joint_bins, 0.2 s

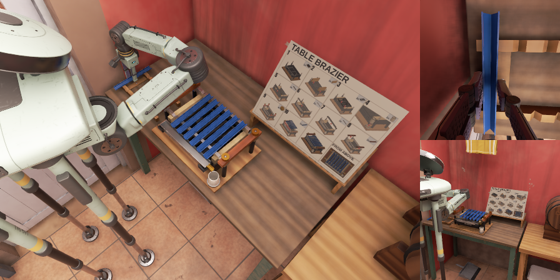R joints -4 104 -91 117 101 -78 105, 416 408 40, -2 8 -100, 27 -96 -8, 21. Torso joints 619. Base. Camera 281 -621 1022, 25 48 -84, 89 -46 0

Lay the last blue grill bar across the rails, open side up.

132 132 137 129 135 122 126 34 128 128 128 128
